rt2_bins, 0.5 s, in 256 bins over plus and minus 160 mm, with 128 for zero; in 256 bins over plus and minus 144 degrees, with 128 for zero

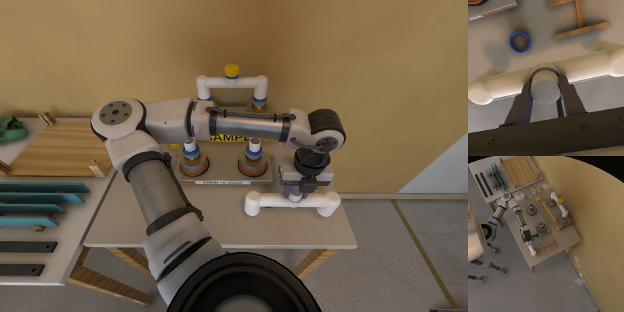R 546 -123 948, 1 0 -100, 9 -100 0, 37. Base. Camera 248 9 1420, 66 8 -75, 11 -99 0

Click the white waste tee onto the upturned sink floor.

0 176 191 170 128 128 128 190 128 128 128
